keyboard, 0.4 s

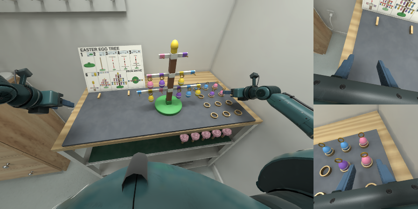R 458 405 529, -12 58 80, 99 1 15, 50. L -399 314 315, -8 82 56, 99 0 14, 56. Base. Camera 1340, 0 70 72, 100 0 0

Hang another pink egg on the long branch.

R> a5 f24 w29 i1 e1
